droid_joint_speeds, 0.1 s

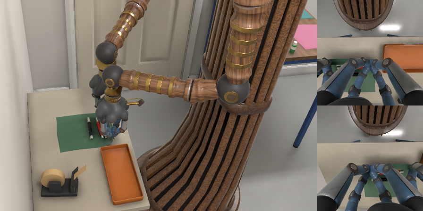R joints 70 27 -127 97 21 -81 11, 408 -71 53, 0 0 -100, 70 71 0, 1, tips 0 -11 178, 12 2 178, 0 10 177, -12 2 178. L joints -33 -11 5 97 1 -86 -16, 406 72 52, 0 0 -100, -71 70 0, 2, tips 0 10 178, 11 -1 177, 0 -11 177, -12 -1 178. Torso joints 633. Base. Camera 613 1172 1213, -25 -70 -67, -96 25 10

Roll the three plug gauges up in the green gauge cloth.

[-0.28, -0.11, 0.51, -0.19, 0.03, -0.07, -0.25, 1.00, 0.000, 0.000, 0.000, 0.000, 0.000, 0.000, 0.000, 0.000, 0.000, 0.000, 0.000, 0.000, 0.07, 0.25, 0.09, -0.20, -0.01, -0.05, -0.16, 1.00, 0.000, 0.000, 0.000, 0.000, 0.000, 0.000, 0.000, 0.000, 0.000, 0.000, 0.000, 0.000, 0.000, 0.000, 0.000, 0.00]
